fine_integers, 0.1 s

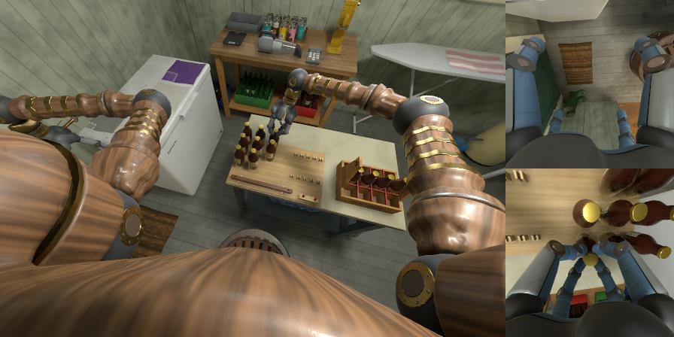R 713 5 162, -17 18 -97, 76 65 -1, 21, tips 0 -20 178, 21 -1 179, 0 20 179, -21 0 178. L 334 811 236, -1 0 -100, 61 -80 0, 195, tips 0 110 179, 110 0 179, 0 -110 179, -110 0 179. Base. Camera 101 15 879, 45 9 -89, 19 -98 0
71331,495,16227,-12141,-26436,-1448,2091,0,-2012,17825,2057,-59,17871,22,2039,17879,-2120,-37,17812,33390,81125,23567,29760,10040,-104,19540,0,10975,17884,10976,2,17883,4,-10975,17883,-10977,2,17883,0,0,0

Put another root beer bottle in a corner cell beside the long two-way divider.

71300,530,16334,-12142,-26431,-1449,501,0,-386,16866,-566,-12,16225,-9,-750,16218,277,2,16285,33383,81125,23579,29774,10044,-105,19540,0,10975,17884,10976,0,17884,4,-10977,17882,-10977,2,17883,12,-15,0
